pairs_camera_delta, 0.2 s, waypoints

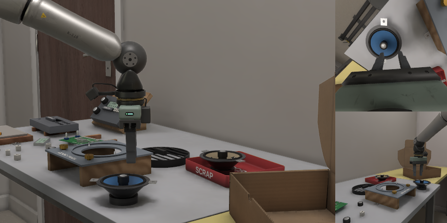R -83 101 1286, 1 99 16, -2 -16 99, 40. Camera 408, 0 -99 -16

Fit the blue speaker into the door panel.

position x=-18 y=+3 z=-17 rotation rx=-0.2 ry=+7.2 rz=+1.6
